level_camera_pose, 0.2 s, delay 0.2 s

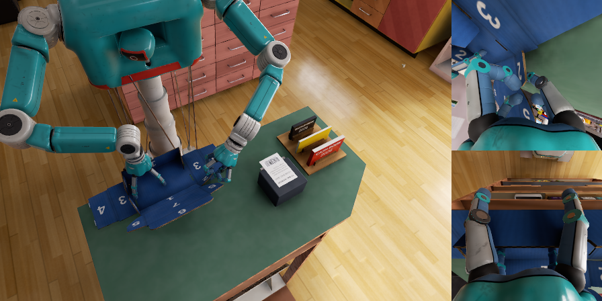R -275 907 533, 2 100 -3, 96 -2 -26, 126, tips 0 -73 123, 73 0 123, 0 72 124, -72 0 123. L -40 875 521, -53 74 -42, 62 67 41, 6, tips 0 0 123, 19 0 91, 0 -19 91, -19 0 91. Base. Camera 918, 1 81 59, 100 -1 0
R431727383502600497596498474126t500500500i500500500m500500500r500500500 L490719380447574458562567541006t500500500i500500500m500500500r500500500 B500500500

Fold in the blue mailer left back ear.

R430729383499600500596501474117i498500500m500490503r507500503 L479714380469589466580543541005t500499500i500500501
